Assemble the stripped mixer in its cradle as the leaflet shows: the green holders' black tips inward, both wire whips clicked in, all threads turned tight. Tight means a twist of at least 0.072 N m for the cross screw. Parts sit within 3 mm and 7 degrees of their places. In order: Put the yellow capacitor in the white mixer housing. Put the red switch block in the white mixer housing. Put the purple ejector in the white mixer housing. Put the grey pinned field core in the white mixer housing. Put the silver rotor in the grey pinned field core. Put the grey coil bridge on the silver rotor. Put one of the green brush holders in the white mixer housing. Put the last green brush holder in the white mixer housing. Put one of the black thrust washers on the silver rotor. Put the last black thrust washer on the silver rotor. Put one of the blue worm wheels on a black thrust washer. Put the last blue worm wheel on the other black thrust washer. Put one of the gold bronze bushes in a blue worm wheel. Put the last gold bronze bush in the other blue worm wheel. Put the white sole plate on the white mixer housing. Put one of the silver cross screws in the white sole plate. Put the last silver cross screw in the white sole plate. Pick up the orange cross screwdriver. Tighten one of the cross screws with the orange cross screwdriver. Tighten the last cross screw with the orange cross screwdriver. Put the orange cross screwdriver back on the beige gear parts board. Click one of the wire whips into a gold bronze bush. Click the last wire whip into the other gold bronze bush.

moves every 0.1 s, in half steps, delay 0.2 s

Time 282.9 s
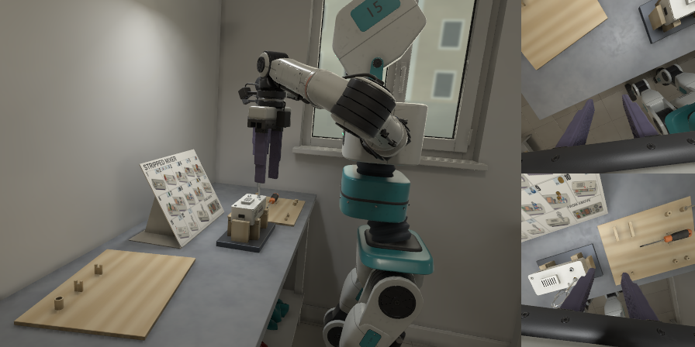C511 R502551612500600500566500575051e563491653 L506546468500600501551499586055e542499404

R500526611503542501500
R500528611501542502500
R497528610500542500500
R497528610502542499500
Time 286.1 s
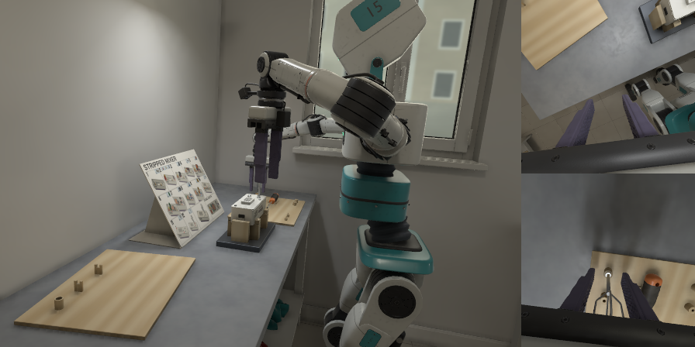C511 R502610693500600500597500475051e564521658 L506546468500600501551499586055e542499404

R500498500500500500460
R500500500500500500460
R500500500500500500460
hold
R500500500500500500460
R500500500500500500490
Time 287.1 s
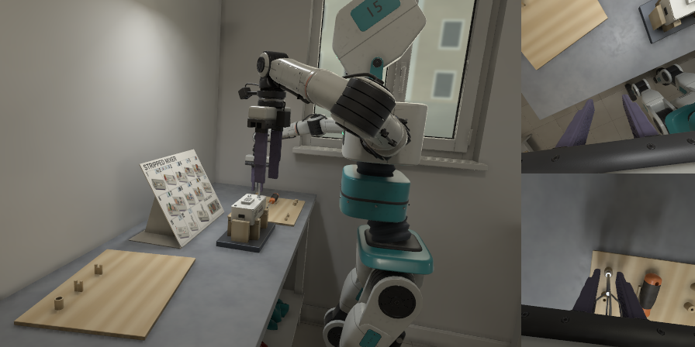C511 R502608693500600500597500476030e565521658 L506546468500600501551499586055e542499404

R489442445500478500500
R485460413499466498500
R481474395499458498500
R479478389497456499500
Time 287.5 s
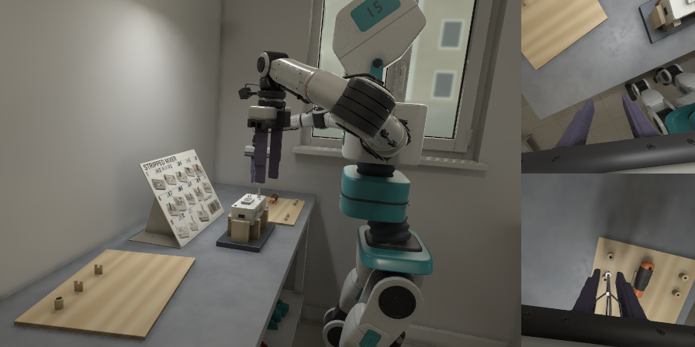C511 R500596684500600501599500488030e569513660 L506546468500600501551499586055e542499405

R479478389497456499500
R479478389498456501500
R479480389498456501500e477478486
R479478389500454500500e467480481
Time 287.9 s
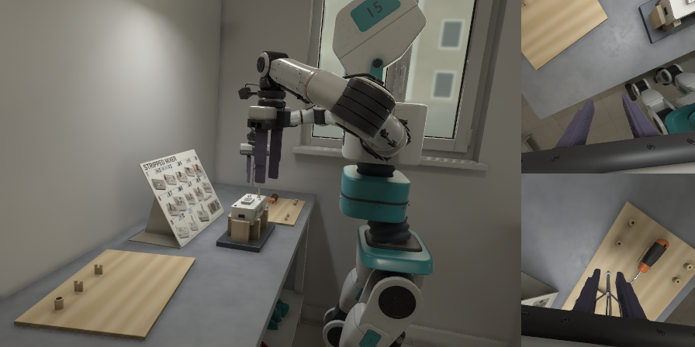C511 R495591660500600501598500521030e569510660 L506546468500600501551499586055e542499405

R479478389499456498500e464488478
R479480389497456499500e458488474
R480480391497456499500
R479476389498456501500
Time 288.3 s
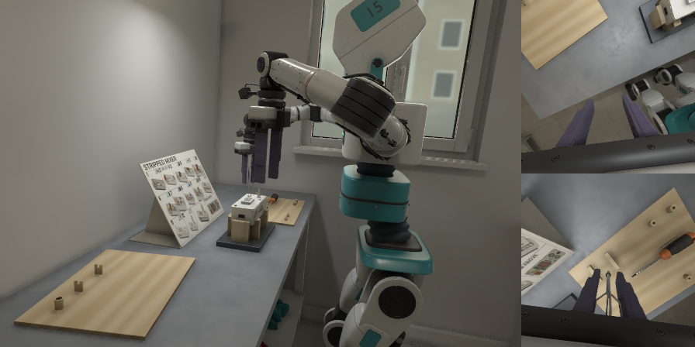C511 R491586636500600501585499553030e563506656 L506546468500600501551499586055e542499405

R479478389500456500500
R480478391500456500500
R480480391498456501500
R479480389498456501500
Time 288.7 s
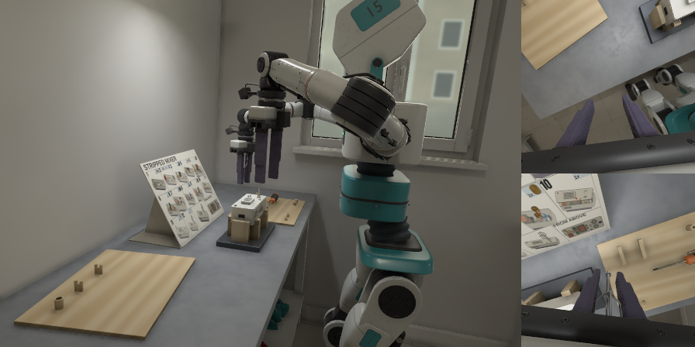C511 R486582611500600501562499578030e552503648 L506546468500600501551499586055e542499404

R487480395500458500500e454484441
R501480403500462500500
R519486427498474501500
R538494456498488501500
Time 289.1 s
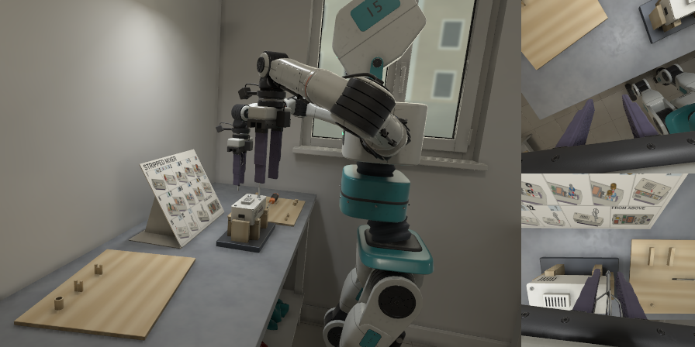C511 R483577588500600501534499594030e541501636 L506546468500600501551499586055e542499404

R546498479
R544498488
R531500492499500498500
R514500498
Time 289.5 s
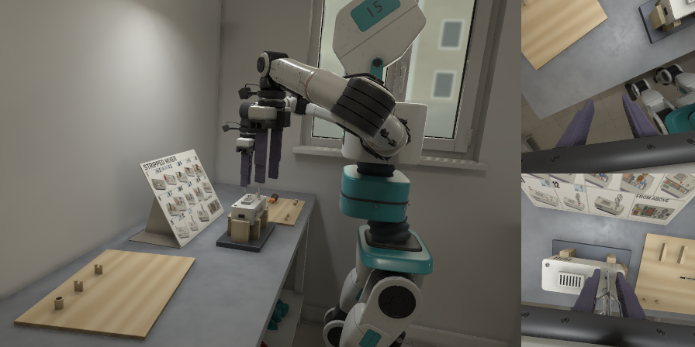C511 R491576579499600501525500597030e540499634 L506546468500600501551499586055e542499404

hold
R500500500
hold
R500504500
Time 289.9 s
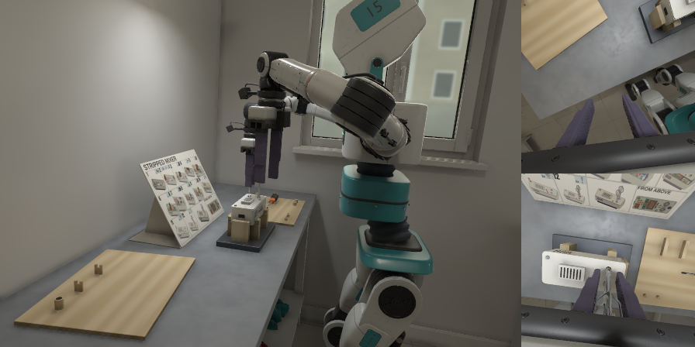C511 R494576578500600500525500597030e541498635 L506546468500600501551499586055e542499404

R503510501
R503514501497500499500
R500514500
R500516500
R500518500
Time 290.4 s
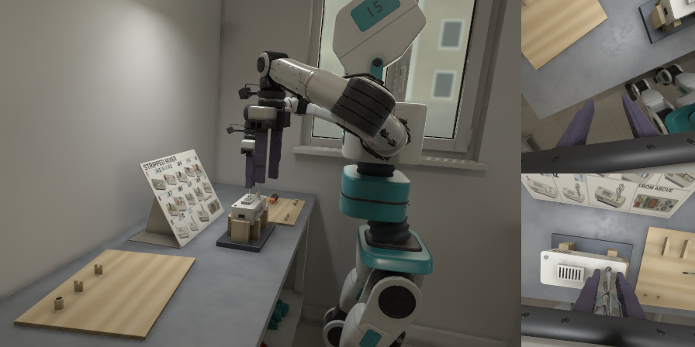C511 R494578578501600500525500597030e541499636 L506546468500600501551499586055e542499404

R500514500
hold
hold
R500500500
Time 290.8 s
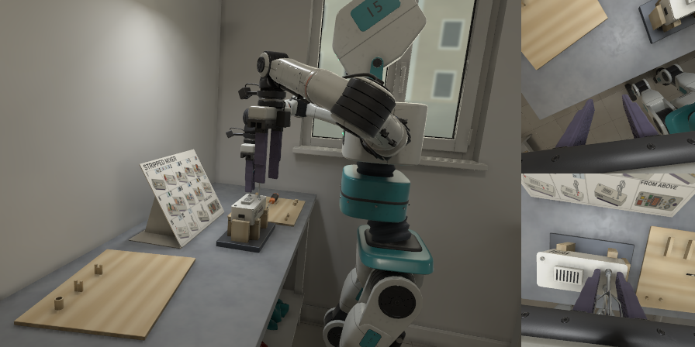C511 R494581578501600499525500597030e541501636 L506546468500600501551499586055e542499404

hold
R500504500
R500512500
R502516499
R502516499499500498500
R504520499
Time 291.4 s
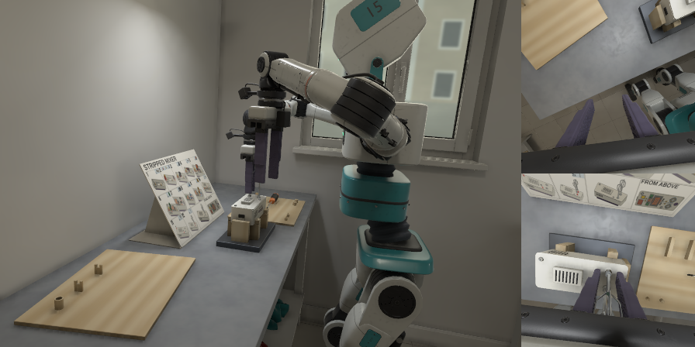C511 R494582578501600499525501597030e541502636 L506546468500600501551499586055e542499404

R504526499
R502526499
R503526501
R503528501499500496500
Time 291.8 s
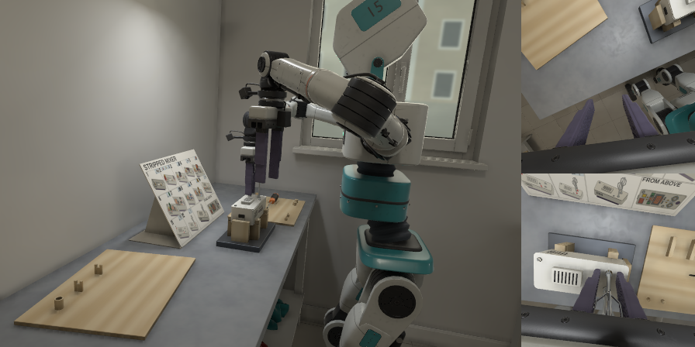C511 R494583578501600499525501597030e540502636 L506546468500600501551499586055e542499404

hold
R503522501
R503514501
R503508501499500498500
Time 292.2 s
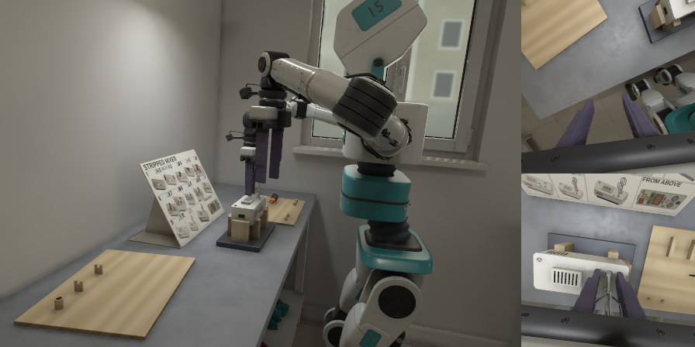C511 R494583578501600499525500597030e540503636 L506546468500600501551499586055e542499404

R501500502501500502500
R500494500
R498490501
R500490500
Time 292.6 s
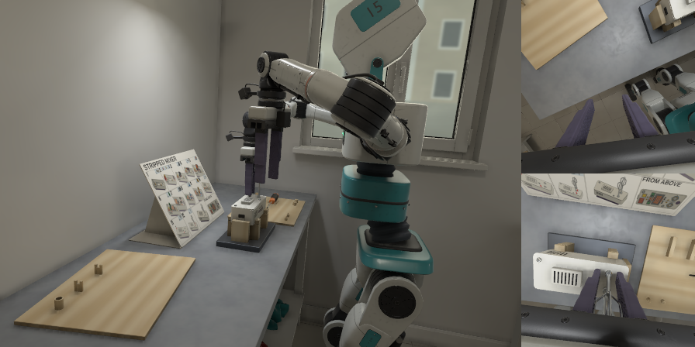C511 R494583578501600499525501597030e540503636 L506546468500600501551499586055e542499404

hold
hold
hold
hold
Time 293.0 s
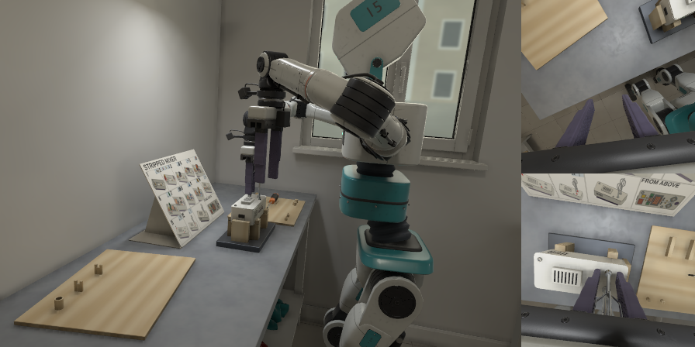C511 R494583578501600499525500597030e541502636 L506546468500600501551499586055e542499404

R500502500
R500508500
hold
hold
hold
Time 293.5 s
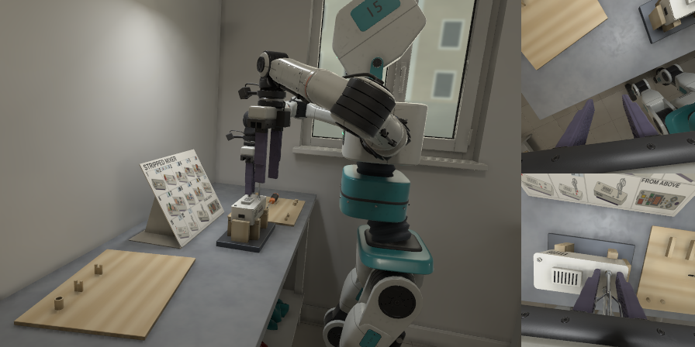C511 R494583578501600499525501597030e541502636 L506546468500600501551499586055e542499404

R500502500500500500515
hold
hold
hold
hold
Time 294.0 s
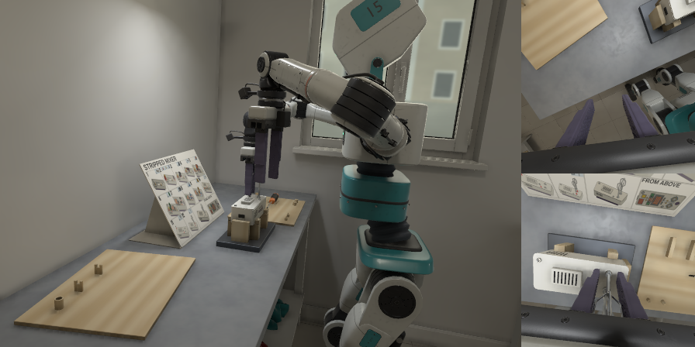C511 R494583578500600499525501597044e541503636 L506546468500600501551499586055e542499404

hold
R500492500
R500476500
R500458500
R500446500e505470496
R500438500e507464496
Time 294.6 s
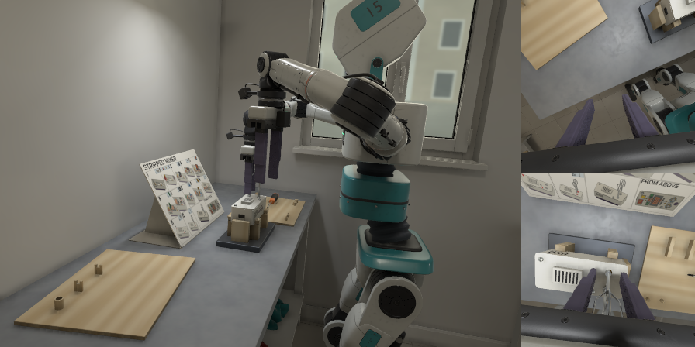C511 R494581578501600499525500597045e541501636 L506546468500600501551499586055e542499404

R500436500
R500436500
R500436500
R499436498
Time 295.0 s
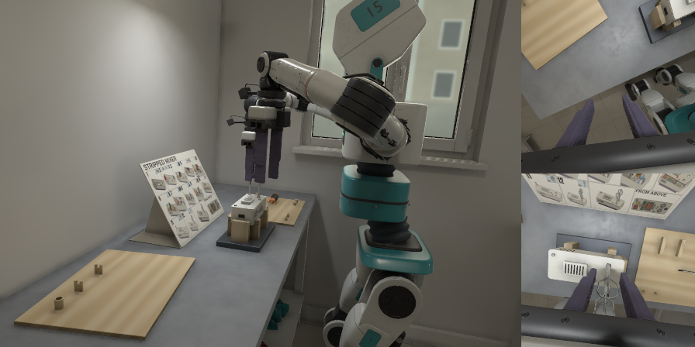C511 R494568578500600499525501597045e543495636 L506546468500600501551499586055e542499404

R500438500
R500442500
R500454500
R500470500
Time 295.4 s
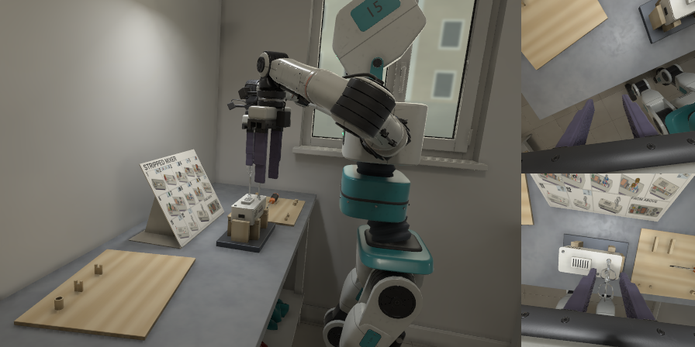C511 R494554578500600499525501597045e544489635 L506546468500600501551499586055e542499404

R500488500
hold
R500500500
hold
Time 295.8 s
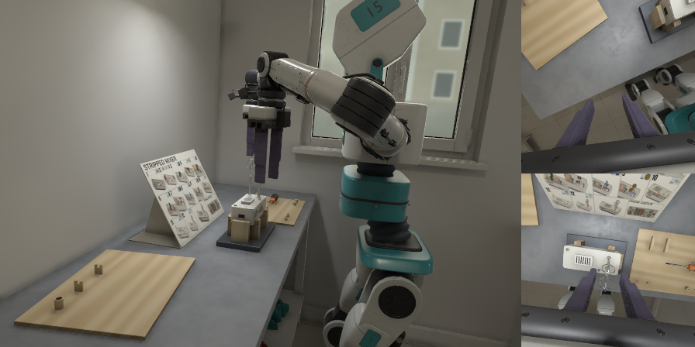C511 R494547578501600499525501597045e545486634 L506546468500600501551499586055e542499404

R500490500
R501472502
R514460517
R535462543
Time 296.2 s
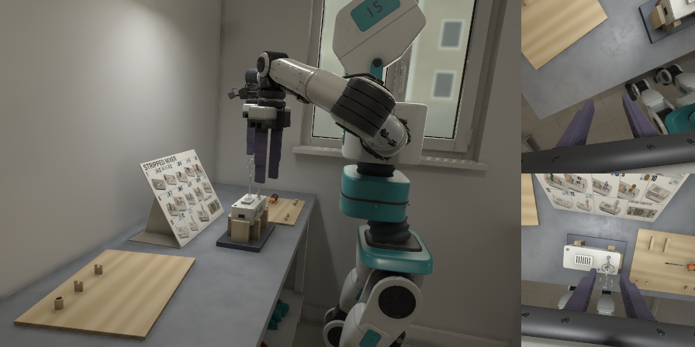C511 R494545578501600499525500597045e545486633 L506546468500600501551499586055e542499404

R555472566
R566488582
R569496585e576510568
R567500584
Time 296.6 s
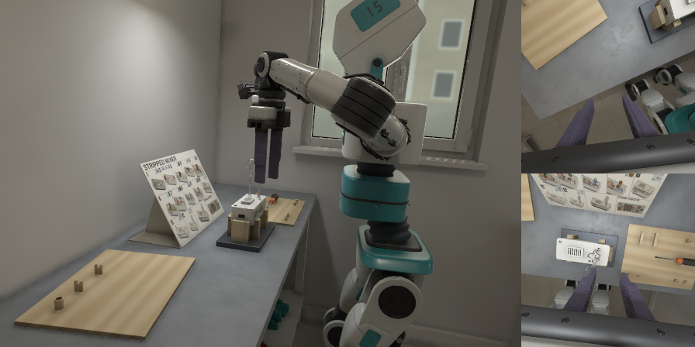C511 R503538589500600499525501597045e552484641 L506546468500600501551499586055e542499404

R558500570
R542500552
R524500530
R510500512
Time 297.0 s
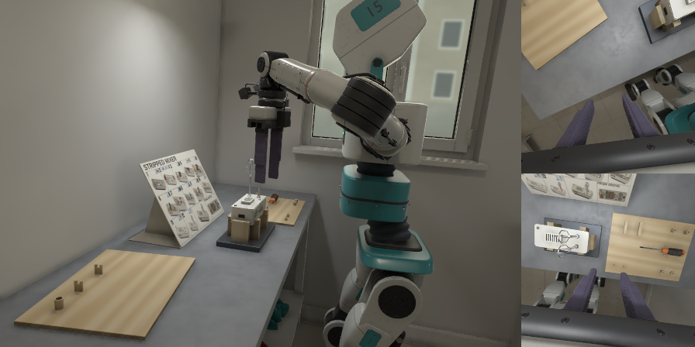C511 R516538605500600499525501597045e569488655 L506546468500600501551499586055e542499404

hold
R500500500
hold
hold
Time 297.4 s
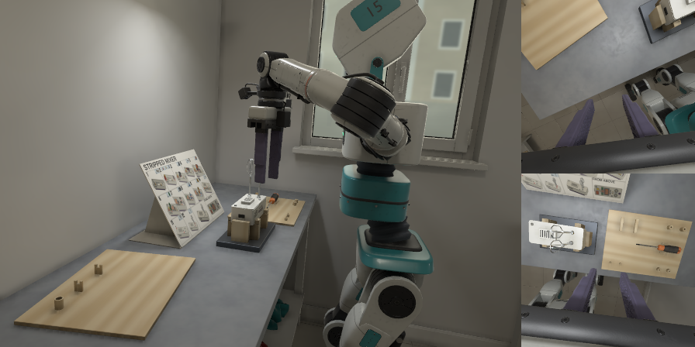C511 R518538608500600499525501597045e572489657 L506546468500600501551499586055e542499404

hold
hold
hold
hold
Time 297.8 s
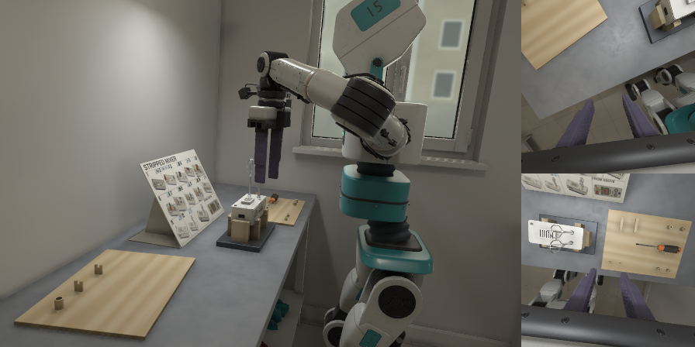C511 R518538608501600499525501597045e572489657 L506546468500600501551499586055e542499404

hold
hold
hold
hold
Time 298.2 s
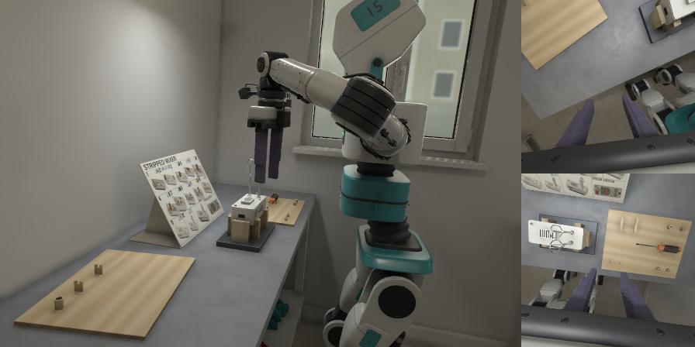C511 R518538608501600499525501597045e572489657 L506546468500600501551499586055e542499404

done
